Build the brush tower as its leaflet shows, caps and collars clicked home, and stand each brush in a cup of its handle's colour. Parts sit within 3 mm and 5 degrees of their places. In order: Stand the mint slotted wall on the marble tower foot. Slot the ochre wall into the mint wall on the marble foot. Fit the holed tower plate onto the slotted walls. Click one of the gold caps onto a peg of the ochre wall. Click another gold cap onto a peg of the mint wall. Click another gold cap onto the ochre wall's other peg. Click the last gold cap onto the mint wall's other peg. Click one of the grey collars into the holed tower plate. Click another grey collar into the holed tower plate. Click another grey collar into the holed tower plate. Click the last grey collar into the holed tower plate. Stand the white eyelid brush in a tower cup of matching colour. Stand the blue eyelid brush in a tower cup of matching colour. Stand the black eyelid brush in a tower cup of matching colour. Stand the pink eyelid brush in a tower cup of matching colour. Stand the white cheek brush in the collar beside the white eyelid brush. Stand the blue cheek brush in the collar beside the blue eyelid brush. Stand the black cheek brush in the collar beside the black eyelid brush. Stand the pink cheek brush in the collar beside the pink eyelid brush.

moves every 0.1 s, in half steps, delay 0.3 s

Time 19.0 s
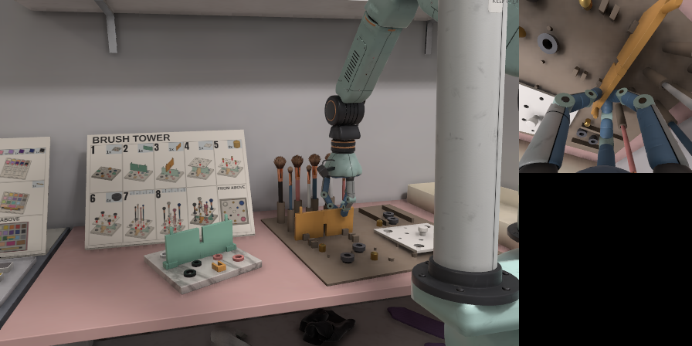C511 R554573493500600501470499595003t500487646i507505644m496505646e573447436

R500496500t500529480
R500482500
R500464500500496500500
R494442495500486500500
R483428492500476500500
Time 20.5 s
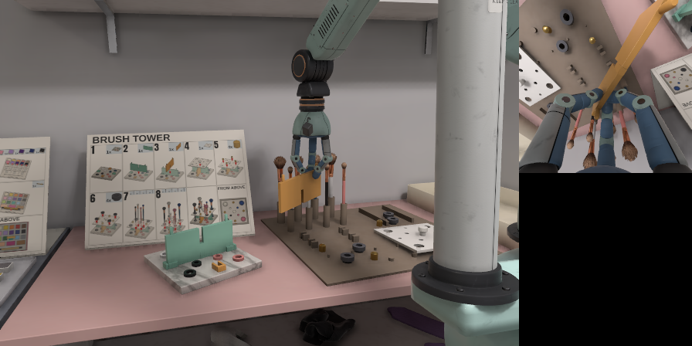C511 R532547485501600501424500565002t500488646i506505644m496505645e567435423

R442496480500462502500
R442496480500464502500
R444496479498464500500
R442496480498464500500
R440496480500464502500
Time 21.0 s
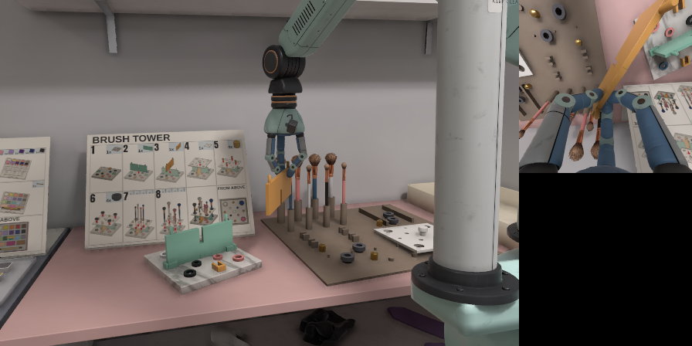C511 R515545480500600501406500534002t500488646i506505644m496505645e559437420

R442498480500464502500
R442496478500462502500
R440498478500462500500
R438498478500464500500
R436498478498464502500
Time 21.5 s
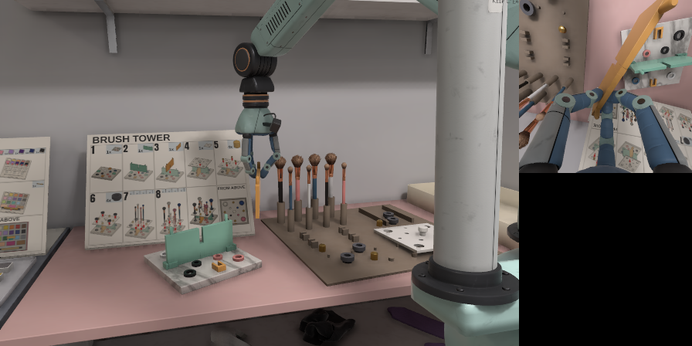C511 R499544474500600500400500500002t500488646i506505644m496505645e551440419

R432498475498462502500
R430500475500464500500
R426504475500464500500
R424508475500466502500
R432512477500470502500
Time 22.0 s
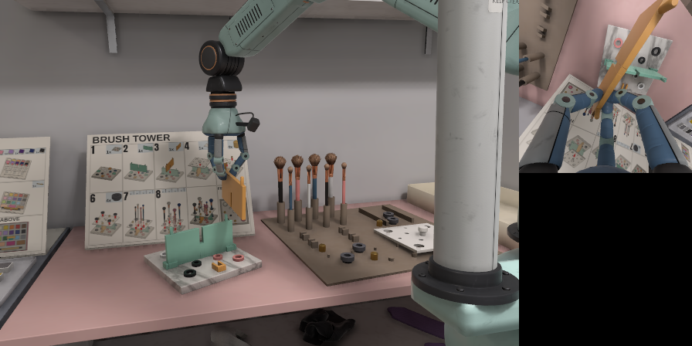C511 R481544468500600500406500465002t500488646i506505644m496505645e542447416

R444518481500476500500
R465522487500486500500
R484522494
R498512500
R500502500500500502500
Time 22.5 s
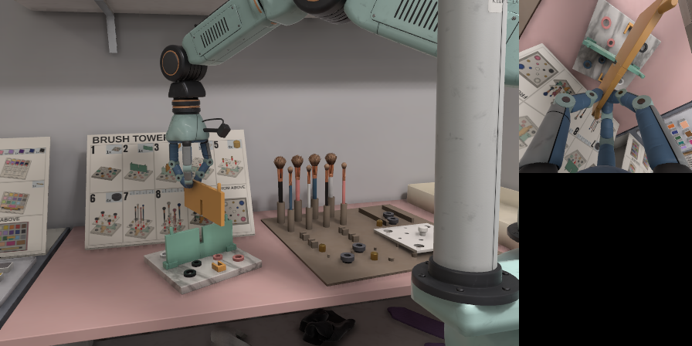C511 R463547462501600500420500440002t500488646i506505644m496505645e531459414

hold
hold
hold
hold
hold
R500506500498502496500
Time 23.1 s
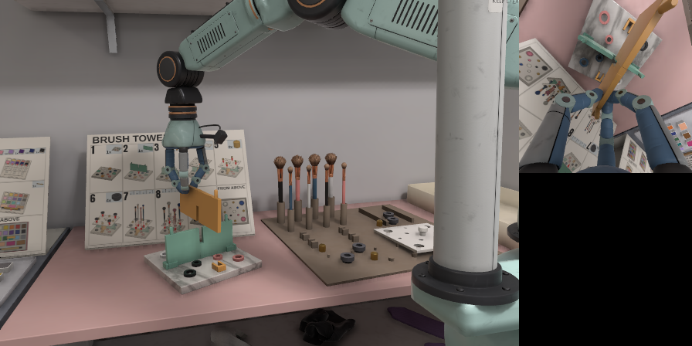C511 R462549462500600500420500440002t500488646i506505644m496505645e529461414

R498514500499504492500
R496522502499504494500
R498526500498504496500
R500532500
R500534500
R500530500
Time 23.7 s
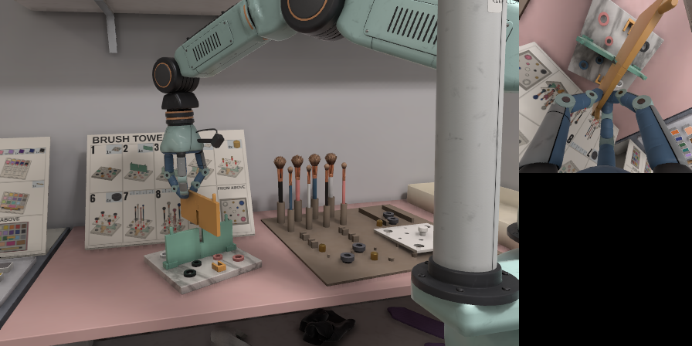C511 R461553462504600499419502442002t500488646i506505644m496505645e527465415

R500522500
R500510500
hold
hold
hold
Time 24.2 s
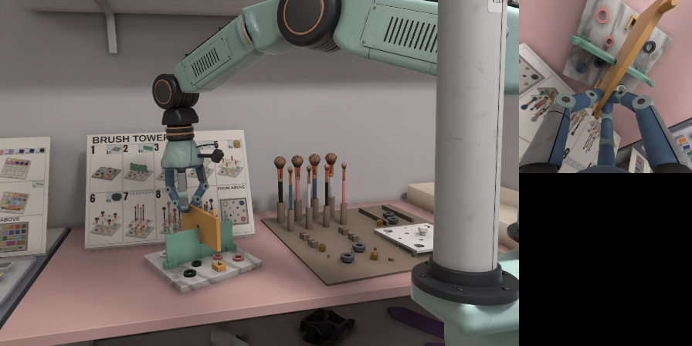C511 R461560462504600498418503442002t500488646i506505644m496505645e526470416

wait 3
R500502500
R500504500
R500506500
R500510500
R502512500
R502510500
R500510500
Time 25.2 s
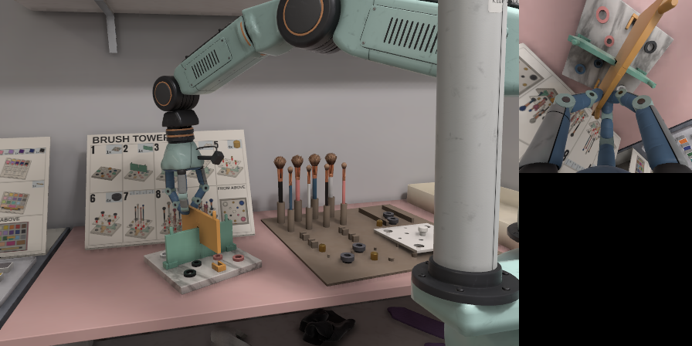C511 R461561462504600499419503442002t500488646i506505644m496505645e526471416

R500510500
R500510500
R500510500
R500510500
R500510500
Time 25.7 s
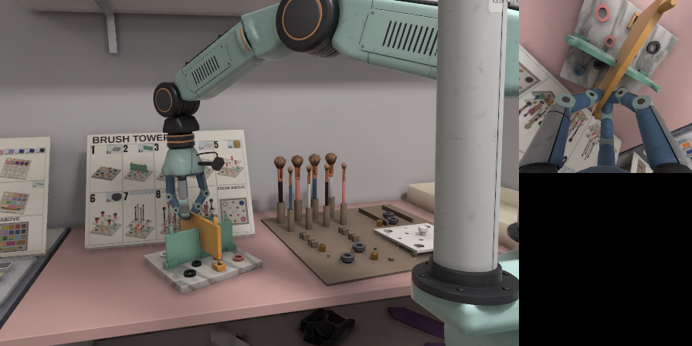C511 R461565462504600498419503442002t500488646i506505644m496505645e525472416

R500512500
R500512500
R500510500
R500510500
R500510500
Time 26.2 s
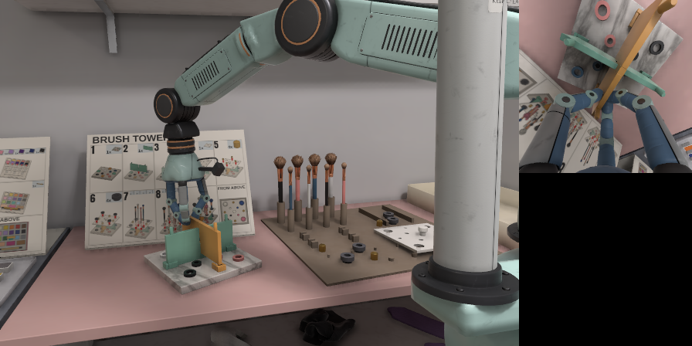C511 R461568462504600498419503442002t500488646i506505644m496505645e525474417

R500510500
R500506500
hold
hold
Rt500518489i480487485m521486483
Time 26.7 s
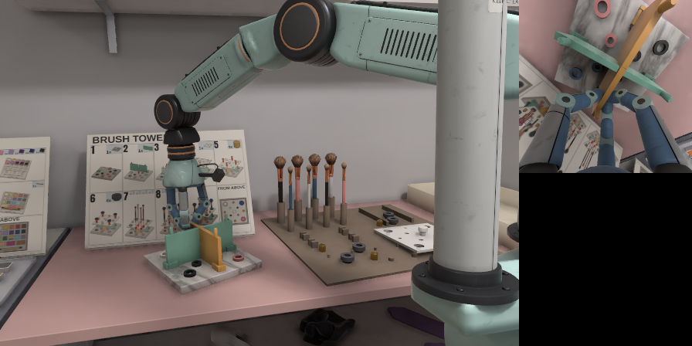C511 R461571462504600499419503442002t500488646i506505644m496505645e524476417

R500500500t500503499i496498498m504497498
Rt500498500i501501500m499501500
Rt500497500i503502500m497502500
Rt500494499i505503500m492504499
Rt500494500i506502501m491503500
Ri506502502m491502501
R500496500t500500501i505501502
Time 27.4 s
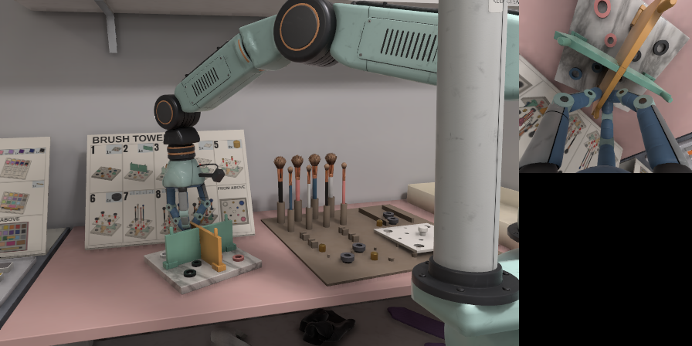C511 R461571462504600498419503442007t500485646i508507644m494507646e524476417

R500480500
R502462500t500495500i508504500m493503500
R506448501i507504500
R516446502500502500500
R544458506500508500500
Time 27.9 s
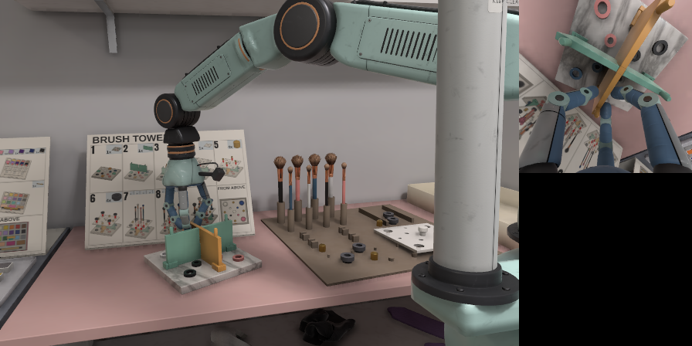C511 R461569462504600498419503442021t500480647i515509646m484510646e525475417

R573474511500512500500
R593486515498516500500
R605494516498518500500
R609502517500520498500
R609506517500522498500
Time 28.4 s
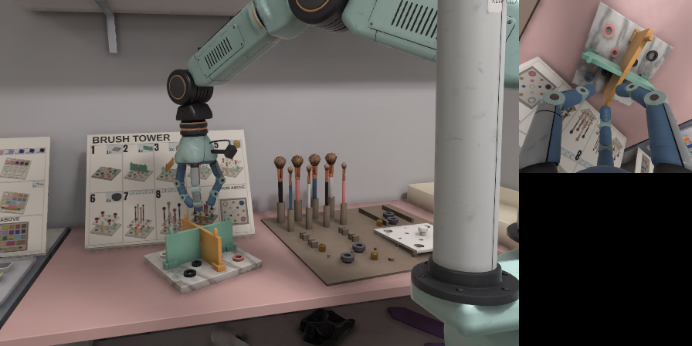C511 R471557463504600499416502446035t500474646i522513646m478512646e532460417

R607510516500524500500
R609510517500524500500
R609510517500524500500
R607510516500526500500
R607510516500526498500
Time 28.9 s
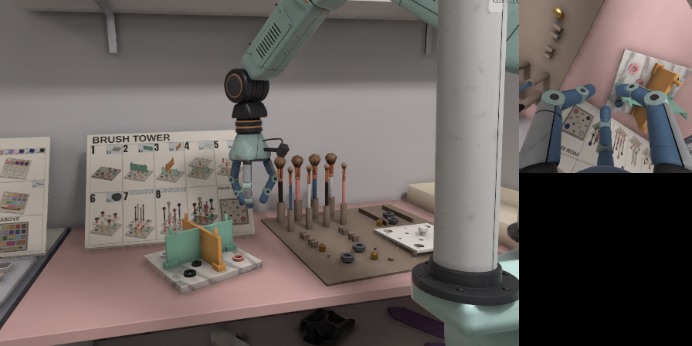C511 R501558467503600498407502464035t500474646i522513646m478512646e548444419

R609510517500526498500
R611510517500526500500
R611512517498526500500
R607510516498526498500
R607510516500526498500
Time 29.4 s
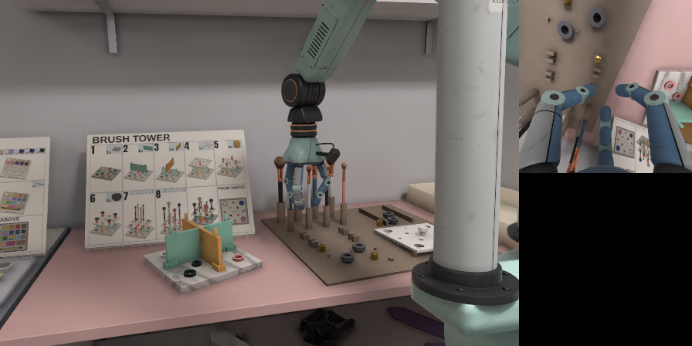C511 R531561472501600497401501488035t500474646i522513646m478512646e563437422

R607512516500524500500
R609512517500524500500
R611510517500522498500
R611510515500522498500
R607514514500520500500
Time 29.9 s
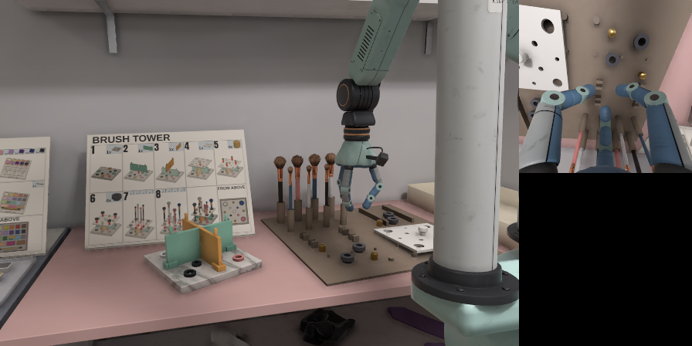C511 R561564476500600496401500513035t500474646i522513646m478512646e578434426

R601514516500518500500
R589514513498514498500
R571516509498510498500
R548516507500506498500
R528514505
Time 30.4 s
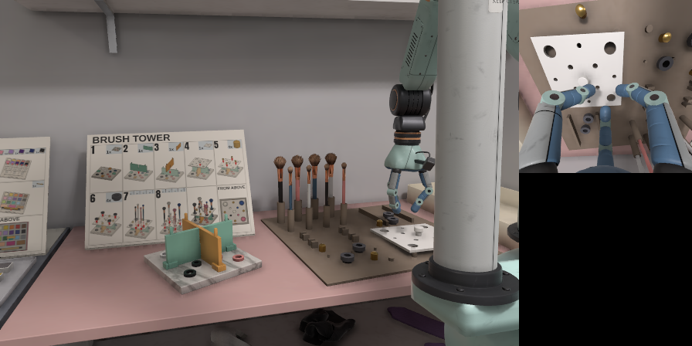C511 R591567480498600496405500532035t500474646i522513646m478512646e593436431

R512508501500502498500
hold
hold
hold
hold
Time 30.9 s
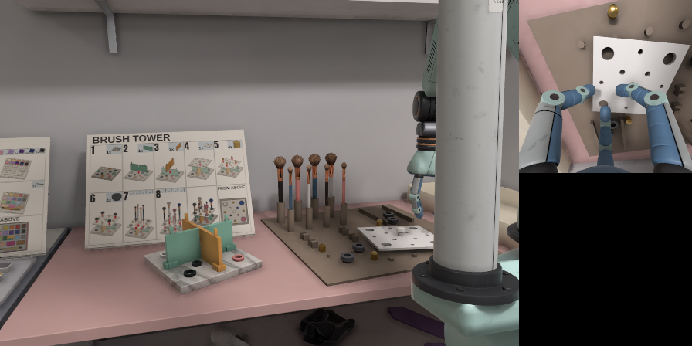C511 R603571481499600495407501538035t500474646i522513646m478512646e599439433

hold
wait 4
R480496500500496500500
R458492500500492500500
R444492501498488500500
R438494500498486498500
